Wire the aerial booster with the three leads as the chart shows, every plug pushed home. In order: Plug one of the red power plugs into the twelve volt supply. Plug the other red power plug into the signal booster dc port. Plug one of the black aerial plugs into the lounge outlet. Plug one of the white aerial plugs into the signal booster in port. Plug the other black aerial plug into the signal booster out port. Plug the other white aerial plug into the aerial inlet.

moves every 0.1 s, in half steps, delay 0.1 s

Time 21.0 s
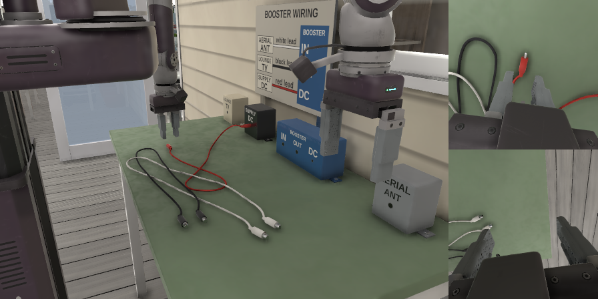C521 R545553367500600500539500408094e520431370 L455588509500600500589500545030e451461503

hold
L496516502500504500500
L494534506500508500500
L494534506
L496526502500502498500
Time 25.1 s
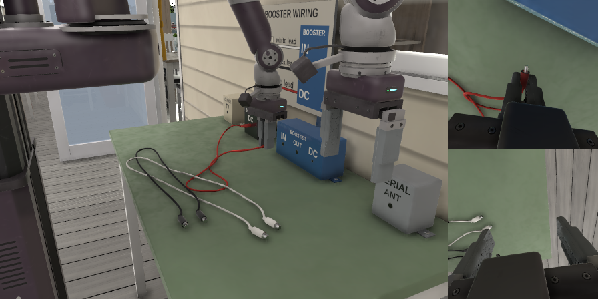C521 R545553367500600500539500408094e518431370 L528583467500600500554500416010e488467467

L552498468500528498500
L528498482500516498500
hold
hold
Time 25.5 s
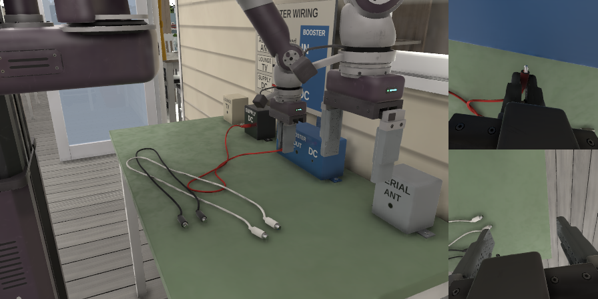C521 R545553367500600500539500408094e518431370 L537583461500600501539500408010e492473463

L498498502498500500500
hold
hold
L504506490
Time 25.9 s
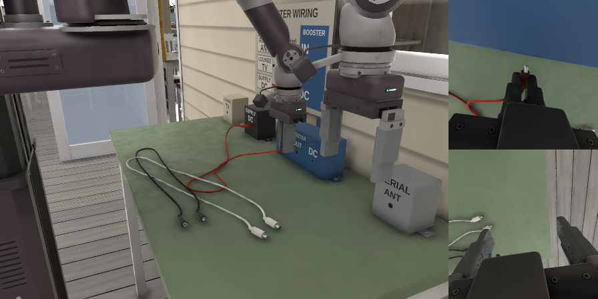C521 R545553367500600500539500408094e518431370 L537583461500600500538500408010e492473463

L510512478
L514518472
L518520470
L518518472
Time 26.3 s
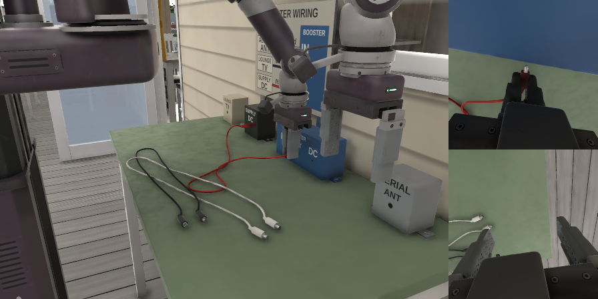C521 R545553367500600500539500408094e518431370 L540587457500600500539500408010e493477461

L518514478
L516510488
L516506496
L514500502
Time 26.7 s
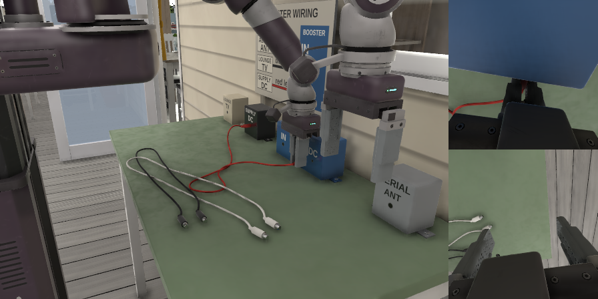C521 R545553367500600500539500408094e518431370 L544590453500600500539500408010e494483458

L510498504
L508498504
L508498506
L508498506
